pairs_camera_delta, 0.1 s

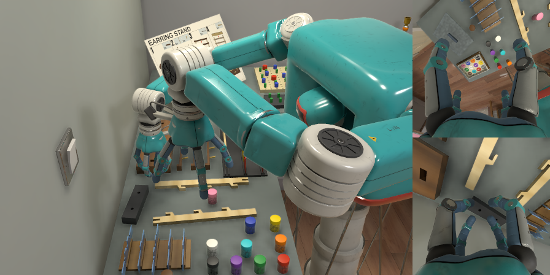R -154 90 1202, -1 86 52, -27 50 -83, 36, tips 0 -25 123, 25 0 123, 0 25 123, -25 0 123. L -25 63 804, 3 84 54, -28 -51 81, 126, tips 0 73 123, 73 0 123, 0 -73 123, -73 0 123. Base. Camera 812, -3 -84 -54

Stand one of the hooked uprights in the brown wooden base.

R: position x=+5 y=+43 z=-33 rotation rx=+0.2 ry=-5.1 rz=-4.0 grip=+1 thumb thumb_x=+0 thumb_y=+0 thumb_z=+0 index index_x=+0 index_y=+0 index_z=+0 middle middle_x=+0 middle_y=+0 middle_z=+0 ring ring_x=+0 ring_y=+0 ring_z=-1 | L: position x=+0 y=+0 z=+0 | base forward=+0 left=+0 turn_left=+0.0
